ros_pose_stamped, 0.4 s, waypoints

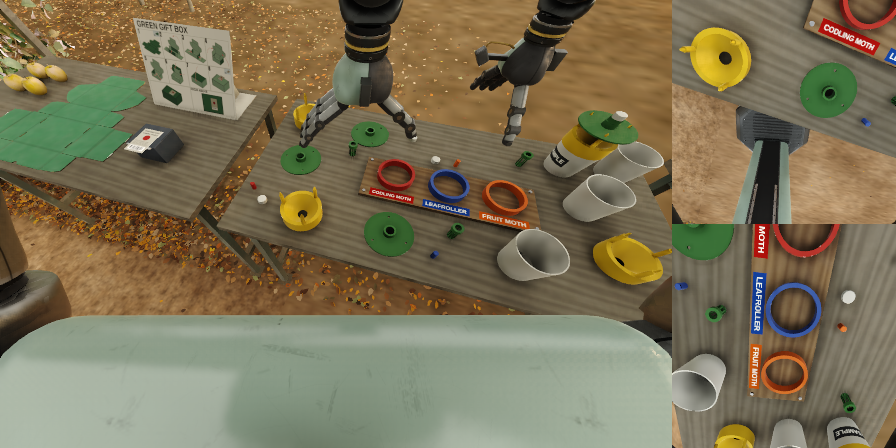R 600 -361 299, -1 0 -100, 100 -9 -1, 126, tips 0 -102 125, 23 103 128, 0 103 128, -23 103 128. L 484 -41 328, 0 0 -100, 0 -100 0, 126, tips 0 102 125, 23 -101 129, 0 -101 129, -23 -101 129. Base. Head 0 60. Camera 122 1 627, 50 0 -87, 0 -100 0
right_pose: {position: {x: 0.5997, y: -0.3613, z: 0.2989}, orientation: {x: -0.738, y: -0.675, z: 0.004, w: 0.002}}
right_gripper: {position: 0.1261}
right_thumb: {thumb_x: 0.0000, thumb_y: -0.1020, thumb_z: 0.1251}
right_index: {index_x: 0.0230, index_y: 0.1027, index_z: 0.1283}
right_middle: {middle_x: 0.0000, middle_y: 0.1027, middle_z: 0.1283}
right_ring: {ring_x: -0.0230, ring_y: 0.1027, ring_z: 0.1283}
left_pose: {position: {x: 0.4841, y: -0.0410, z: 0.3283}, orientation: {x: -1.000, y: 0.000, z: 0.001, w: 0.000}}
left_gripper: {position: 0.1261}
left_thumb: {thumb_x: 0.0000, thumb_y: 0.1019, thumb_z: 0.1253}
left_index: {index_x: 0.0230, index_y: -0.1012, index_z: 0.1293}
left_middle: {middle_x: 0.0000, middle_y: -0.1012, middle_z: 0.1293}
left_ring: {ring_x: -0.0230, ring_y: -0.1012, ring_z: 0.1293}
base: {forward: 0.0000, left: 0.0000, turn_left: 0.000}
head: {pan: -0.001, tilt: 1.048}

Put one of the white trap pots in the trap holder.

right_pose: {position: {x: 0.5994, y: -0.3629, z: 0.2984}, orientation: {x: -0.739, y: -0.674, z: 0.000, w: 0.006}}
right_thumb: {thumb_x: 0.0000, thumb_y: -0.1024, thumb_z: 0.1252}
right_index: {index_x: 0.0230, index_y: 0.1017, index_z: 0.1286}
right_middle: {middle_x: 0.0000, middle_y: 0.1017, middle_z: 0.1286}
right_ring: {ring_x: -0.0230, ring_y: 0.1017, ring_z: 0.1286}
left_pose: {position: {x: 0.4838, y: -0.0427, z: 0.3284}, orientation: {x: -1.000, y: 0.000, z: 0.001, w: 0.001}}
left_thumb: {thumb_x: 0.0000, thumb_y: 0.1022, thumb_z: 0.1252}
left_index: {index_x: 0.0230, index_y: -0.1025, index_z: 0.1279}
left_middle: {middle_x: 0.0000, middle_y: -0.1025, middle_z: 0.1279}
left_ring: {ring_x: -0.0230, ring_y: -0.1025, ring_z: 0.1279}
base: {forward: -0.0110, left: -0.1052, turn_left: -0.028}
head: {pan: -0.010, tilt: 1.045}
